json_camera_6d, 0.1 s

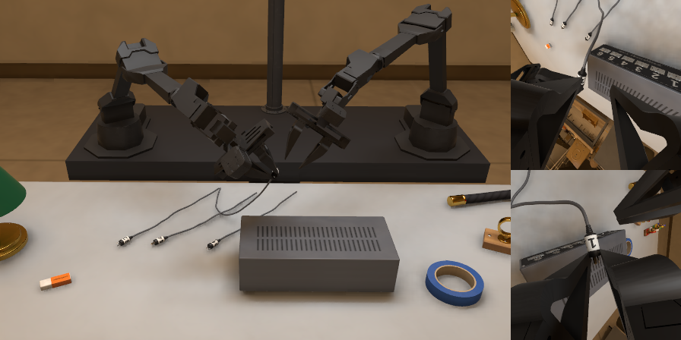R 37 9 1068, 69 57 44, 72 -63 -30, 13. L 87 -22 1095, -55 83 7, 84 54 8, 36. Camera 1516, 0 -87 -50
{"right": {"position": [0.037, 0.009, 1.068], "rotation": [-0.108, -0.525, 0.844, 0.715, -0.631, -0.301], "gripper": 0.013}, "left": {"position": [0.087, -0.022, 1.095], "rotation": [-0.030, -0.100, 0.995, 0.836, 0.543, 0.079], "gripper": 0.036}}

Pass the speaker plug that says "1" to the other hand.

{"right": {"position": [0.037, 0.009, 1.068], "rotation": [-0.108, -0.526, 0.844, 0.716, -0.630, -0.301], "gripper": 0.008}, "left": {"position": [0.077, -0.019, 1.090], "rotation": [-0.012, -0.094, 0.996, 0.838, 0.542, 0.061], "gripper": 0.024}}
